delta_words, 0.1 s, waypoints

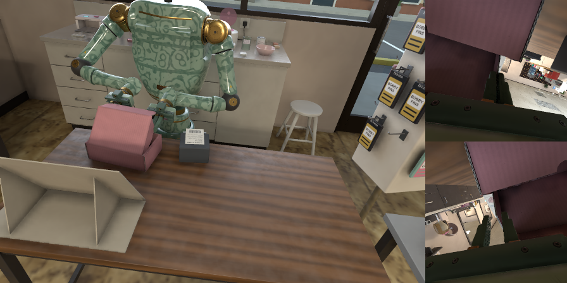R -391 560 952, -28 20 -94, 95 -6 -29, 22. L -188 566 877, -17 19 -97, 99 8 -15, 3. Base. Camera 686, 5 57 82, 100 -8 0

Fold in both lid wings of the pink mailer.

R left 31 up 10 away 12 tipaway 7 ccw 7 tipleft 3 L down 1 tipaway 0 open 1 B500500500
